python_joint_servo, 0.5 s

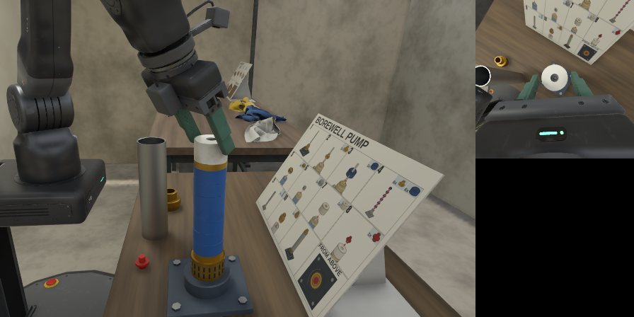R joints 51 35 66 31 79 86, 447 -396 1001, 40 30 -86, 59 -81 0, 65. Torso joints 387. Base. Camera 406 -839 1129, 18 92 -33, 98 -17 6
arm.servo_j([0.897, 0.617, 1.150, 0.536, 1.383, 1.507])
arm.gripper.move(0.065)
torso.move(0.387)
base.move(0.000, 0.000, 0.000)

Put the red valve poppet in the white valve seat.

arm.servo_j([1.037, 0.594, 1.211, 0.529, 1.421, 1.369])
arm.gripper.move(0.036)
